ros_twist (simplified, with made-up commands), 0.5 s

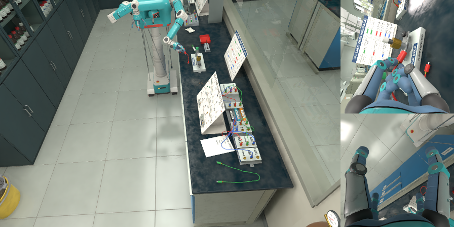R 401 -120 1176, 0 0 -100, 0 100 0, 126, tips 0 -73 123, 72 0 123, 0 72 123, -72 0 123. L 644 316 994, 59 76 -27, 69 -64 -33, 0, tips 0 -18 96, 7 0 124, 0 17 68, -8 0 124. Base. Camera 2585 220 2226, -67 -4 -74, 3 100 -8

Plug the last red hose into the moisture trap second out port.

right_twist: {linear: {x: -0.001, y: 0.000, z: 0.000}, angular: {x: 0.00, y: 0.00, z: 0.00}}
right_gripper: {position: 0.126}
right_thumb: {thumb_x: 0.000, thumb_y: 0.000, thumb_z: 0.000}
right_index: {index_x: 0.000, index_y: 0.000, index_z: 0.000}
right_middle: {middle_x: 0.000, middle_y: 0.000, middle_z: 0.000}
right_ring: {ring_x: 0.000, ring_y: 0.000, ring_z: 0.000}
left_twist: {linear: {x: -0.001, y: 0.000, z: 0.000}, angular: {x: 0.00, y: 0.00, z: 0.00}}
left_gripper: {position: 0.000}
left_thumb: {thumb_x: 0.000, thumb_y: 0.000, thumb_z: 0.000}
left_index: {index_x: 0.000, index_y: 0.000, index_z: 0.000}
left_middle: {middle_x: 0.000, middle_y: 0.000, middle_z: 0.000}
left_ring: {ring_x: 0.000, ring_y: 0.000, ring_z: 0.000}
cmd_vel: {linear: {x: 0.040, y: 0.000}, angular: {z: 0.000}}
